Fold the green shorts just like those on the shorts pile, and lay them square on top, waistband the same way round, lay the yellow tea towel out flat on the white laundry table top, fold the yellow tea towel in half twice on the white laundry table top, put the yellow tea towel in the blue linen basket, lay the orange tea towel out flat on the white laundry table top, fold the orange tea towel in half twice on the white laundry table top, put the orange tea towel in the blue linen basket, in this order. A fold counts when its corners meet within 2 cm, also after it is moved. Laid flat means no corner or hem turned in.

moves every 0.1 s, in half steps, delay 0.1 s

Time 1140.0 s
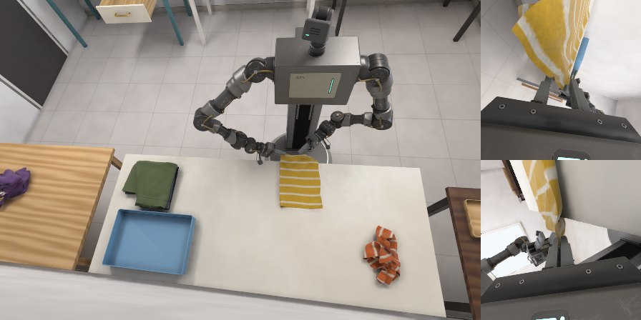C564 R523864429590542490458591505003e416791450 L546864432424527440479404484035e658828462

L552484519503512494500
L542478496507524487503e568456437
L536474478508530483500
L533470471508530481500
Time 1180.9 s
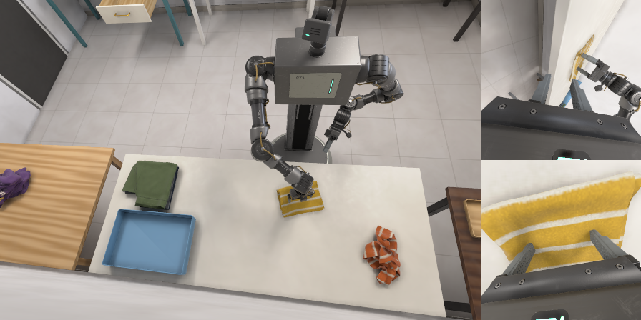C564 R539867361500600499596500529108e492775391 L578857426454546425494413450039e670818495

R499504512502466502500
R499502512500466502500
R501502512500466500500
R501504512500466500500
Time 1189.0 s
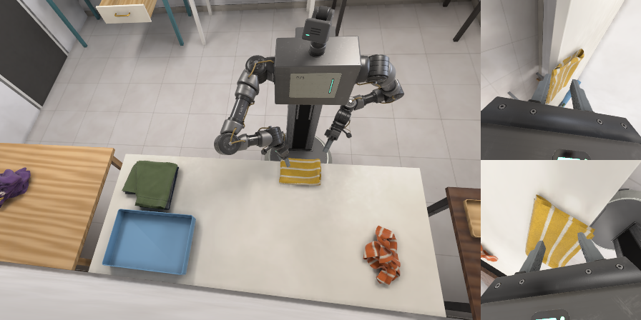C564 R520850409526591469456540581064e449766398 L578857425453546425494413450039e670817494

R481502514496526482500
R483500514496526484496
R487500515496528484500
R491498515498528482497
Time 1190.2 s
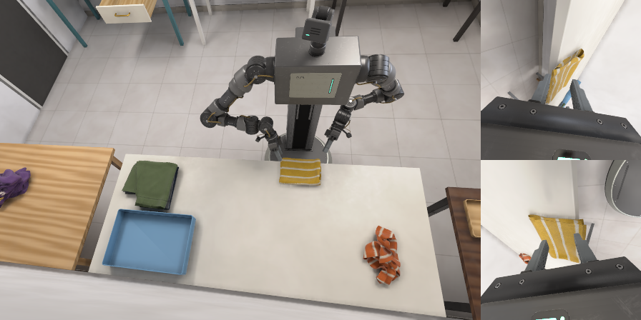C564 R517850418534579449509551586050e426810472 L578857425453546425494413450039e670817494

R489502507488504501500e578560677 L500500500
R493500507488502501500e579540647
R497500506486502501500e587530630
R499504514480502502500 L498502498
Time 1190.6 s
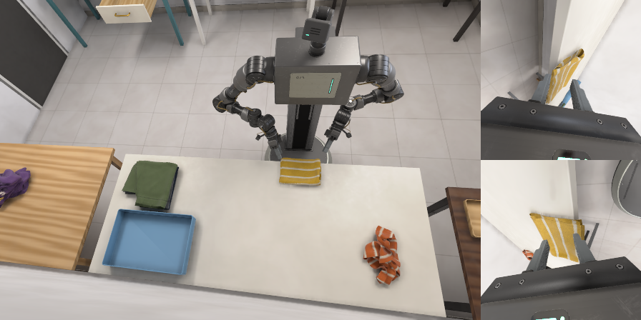C564 R516851420532576443509557581047e440819502 L578857425453546425494413450039e670818494

R503512528472502505496 L496504500
R504516540468502505500 L496506500
R506518542466504505500 L496508500
R505522534466502503500 L492510497
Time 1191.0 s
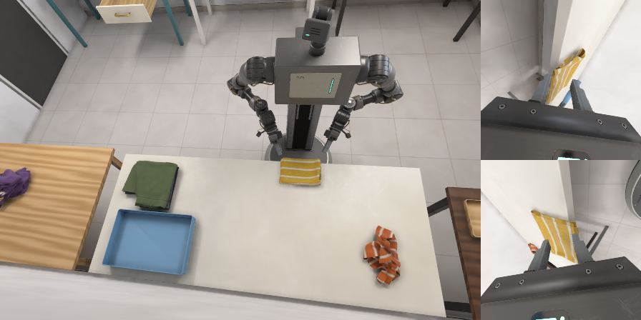C564 R516854427530563429508573568043e460815532 L577858426453546425494413451039e669818494

R507526527466502503497 L490512497
R508536517470500503500 L485520495
R511546505478500502500 L481528492
R512546495488500501500 L481532490
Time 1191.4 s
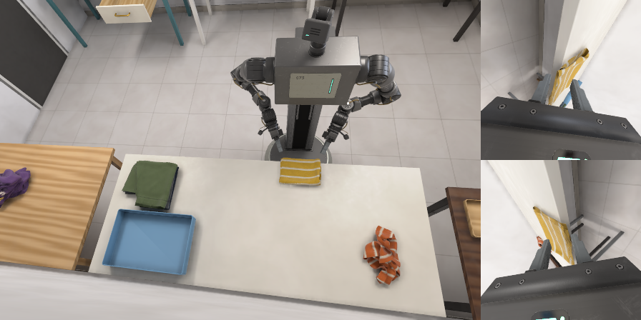C564 R518861431528548417506585552040e464811539 L574863424453546425494413450039e666821494

R509542489 L483532490
R505528489 L487524493
hold
hold
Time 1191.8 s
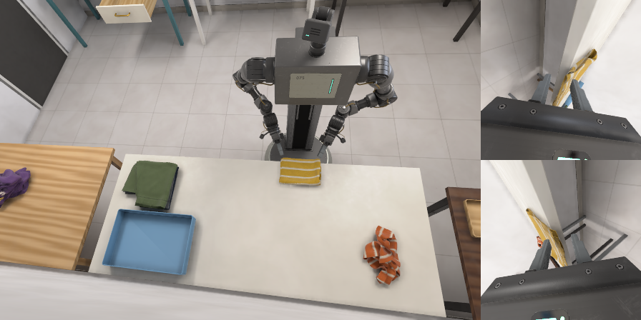C564 R519868429528547416506586550040e466814536 L572867423453546425494413450039e663823492

hold
L500500500500500500503
R502500496 L500500498
R503500492500500500504 L497500494500500500504
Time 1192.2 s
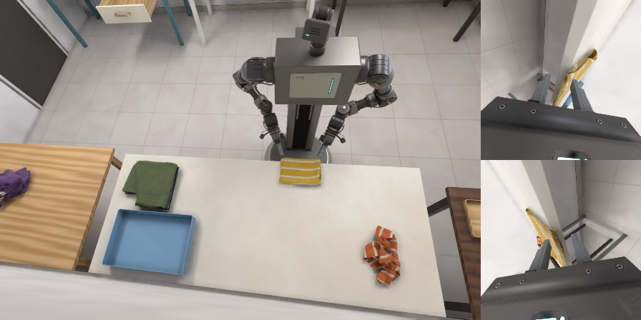C564 R519867429528547416506586550040e466814536 L572867423453546425494413450042e663823492

R503500490 L497502492
R503500488 L497502490
R503500488 L497502490
R503500488 L495500490
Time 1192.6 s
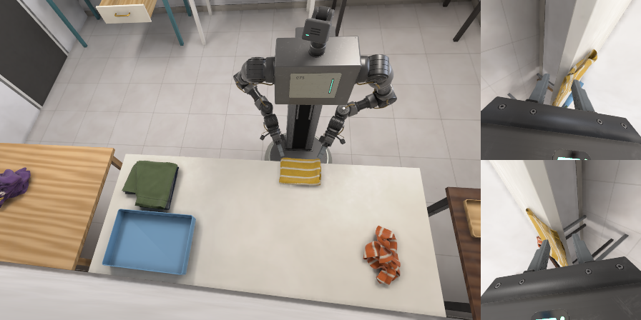C564 R520867427528547416506586550044e466815535 L571868421453546425494413450044e662823491

R503502490 L495500492502502500500
R503500490 L495500492
R503500488 L497500490500500498500
R503500488 L497500490
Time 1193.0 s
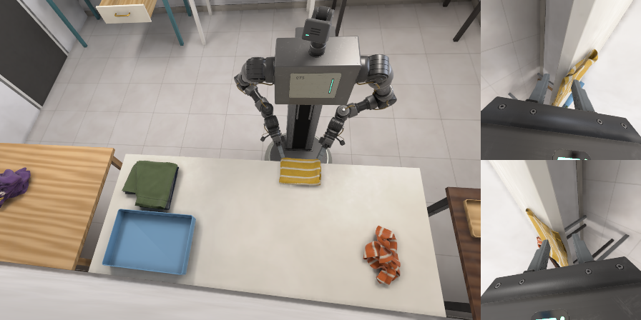C564 R520868424528547416506586550044e467817533 L570868419453547425494414450044e661824489

R501500490 L495500490500500500500
R501500490 L495500490
R503500488 L497500490
R503500488 L497500490
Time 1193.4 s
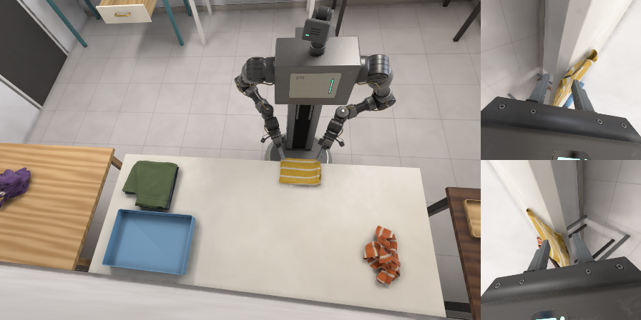C564 R521868422528547416506586550044e468818531 L569868417453547425494414450044e661825488

R503500490 L497500490
R503500490 L495500488
R503500488 L495500488
R503500488 L495500490
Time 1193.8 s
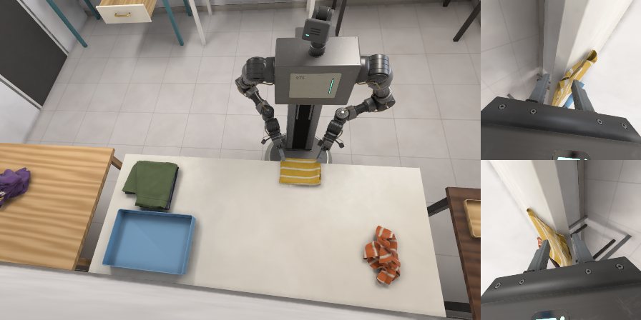C564 R521868420528547416506586550044e469820529 L568868415453547425494414450044e660826487

R501500488 L495500490
R501500490 L495500490
R501500494 L497498492
hold
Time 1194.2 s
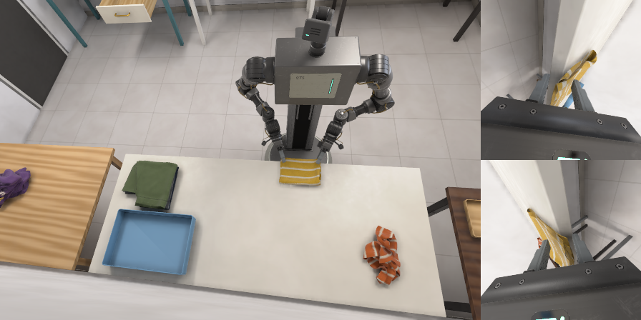C564 R522868417528547416506586550044e469821528 L568868413453547425494414450044e659826485

hold
L500500500
R500500500500500500494 L500500500500500500494
R500498500
R500496502500500500491 L500498504500500500488
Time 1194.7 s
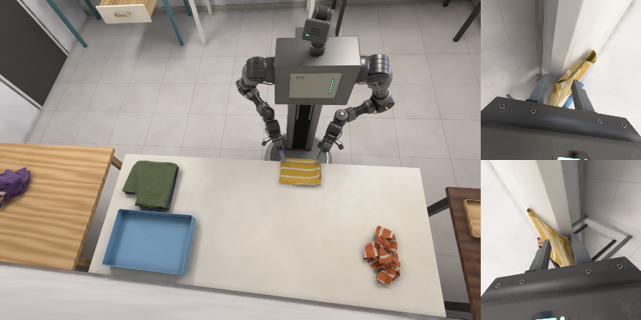C564 R522868417528547416506586550038e469821528 L568868413453547425494414450038e659826485

R500496504 L500496504
R500498504500500500494 L500496504500500500494
R500498504 L500498504
R500496504500500500494 L500498504500500500493
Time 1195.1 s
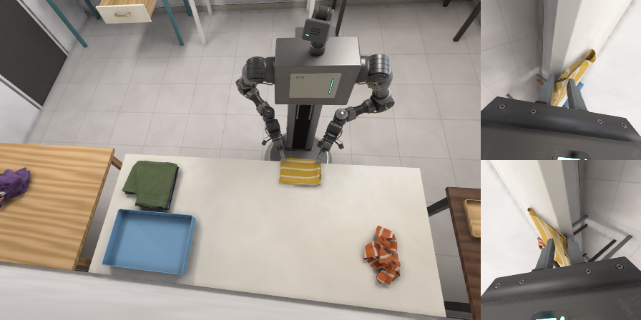C564 R522867418528547416506586550025e469820529 L568867414453547425494414450026e659826486

L500496504
R500496502500500500494 L500496504500500500494
R500496504 L500498504
L500498504
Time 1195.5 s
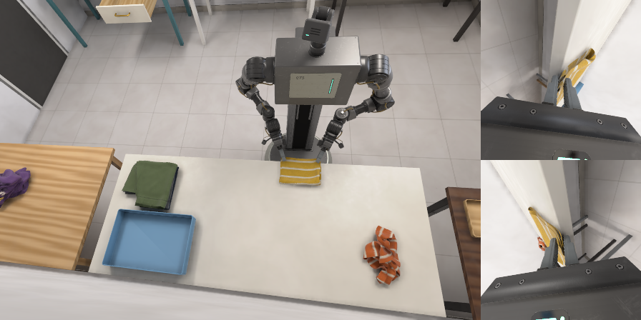C564 R522866419528547416506586550013e469820529 L568866414453547425494414450013e659826487

R500498502
hold
hold
R500500500500500500493 L500500500500500500494
R500500500500500500493 L500500500500500500494
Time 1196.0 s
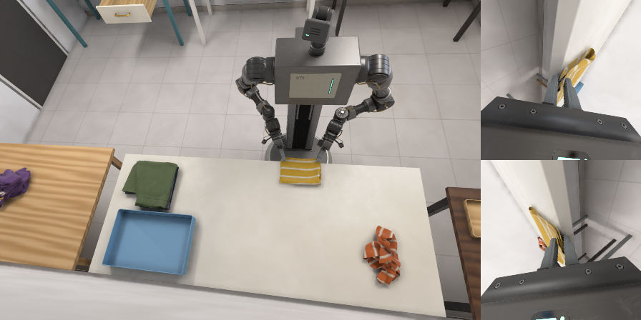C564 R522866419528547416506586550013e469820530 L568866415453547425494414450013e659826487

R500500500500500500493 L500500500500500500494
hold
hold
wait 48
Le492498521
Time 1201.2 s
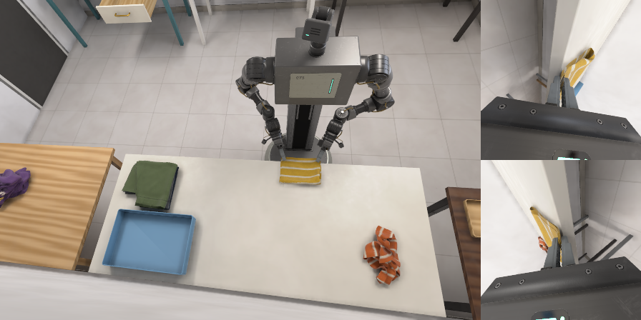C564 R522866419528546416506587549005e469820530 L568866415453546425494413450006e659826487

Le482494546
Le475492557
Le472492557
Le469492555
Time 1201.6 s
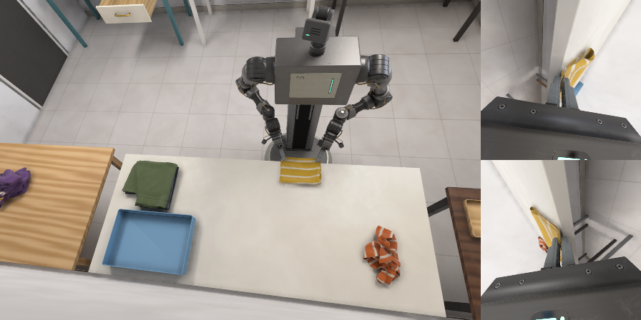C564 R522866419528546416506587549005e469819529 L568866415453546425494413450006e655825497

Le471494547
R500502500500500500490e472504481
Re448508459
Re441508448
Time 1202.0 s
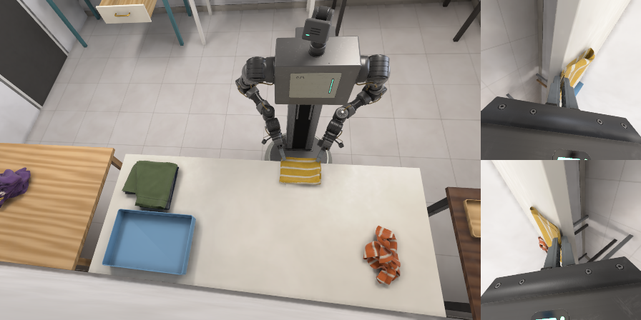C564 R522866419528546415506587549005e464820526 L568866415453546425494413450006e651824503

R500504500e446508445
Re450508441
Re456508438
Re460508438
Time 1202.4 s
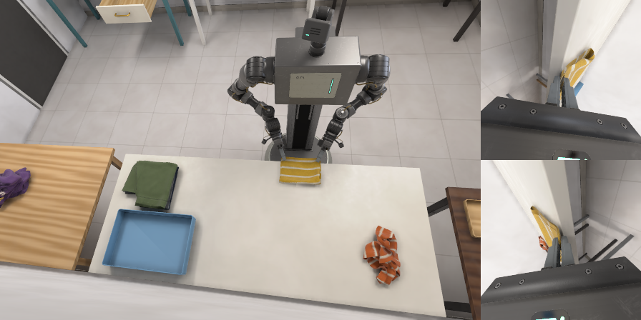C564 R522865419528545415506587549004e453822514 L568866415453546425494413450006e651824503

Re466506437
Re469506435
R498500502502500502500e476504444 L500496500
R498490502e487500471 L500486502
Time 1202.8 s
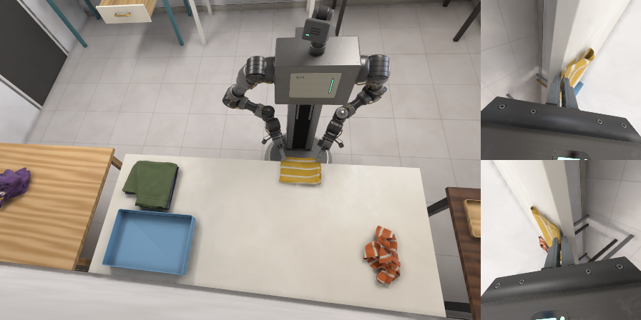C564 R522865419528545415506587549004e447823502 L568866415453546425494413450006e651824503

R498476502 L498472502
R500460500502500500500 L498456500
R500450496502500500500 L497446494502498500500
R499446486502500500500 L499444486
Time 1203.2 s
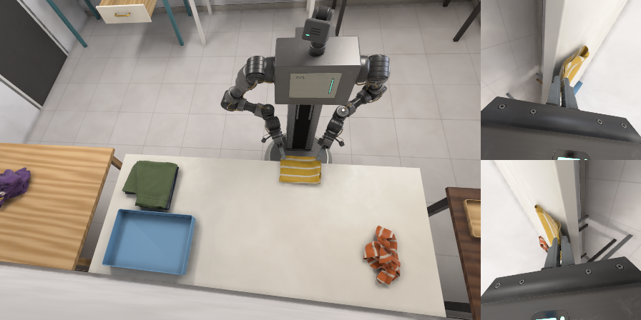C564 R522859419527547416506586550004e446822502 L568859415453547425494414450005e650823505

R498446478502500500500 L498448478504500500500
R497448472504500500500 L497450472
R499452468 L497452468502500500500
R497452466504500500500 L497452466504500500500
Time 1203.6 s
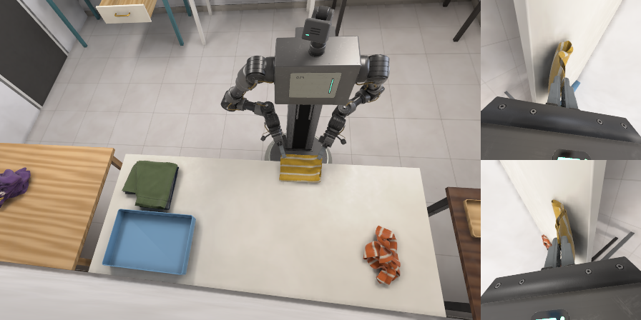C564 R521848415528549418506585553004e447824499 L567848410453549426493415448005e647825503

R494456464 L496456464504500500500
R496458462504500500500 L494458462504500500500
R496462458504502500500e518518456 L494460458
R496462456504502500500e519518450 L496462456504500500500
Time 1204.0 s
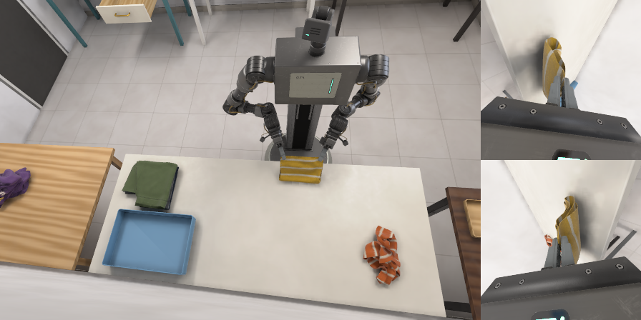C564 R520839407528551419506583555004e451827492 L566839403454551428493417445005e640830496

R495464454504500500500e519516450 L495464454504500500500
R495466452506500499500 L495466452506498499500
R493468454508500499500 L495468454508498499500
R493468454510500499500 L493468454510500499500
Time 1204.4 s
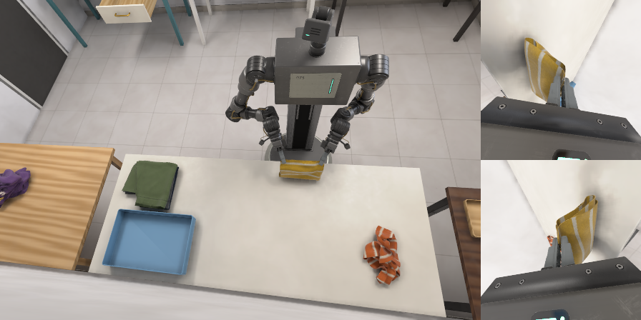C564 R519832397528554421507581558004e456830481 L565831393454554429493419442005e630834486

R493470452512500499500 L495472452512500499500
R497472450512500499500e574522456 L495472450512500499500e422508439
R495474452512500499500e581520464 L495472452512500499500e410502449
R493476452512502499500e551508451 L495474454512500499500e424498443
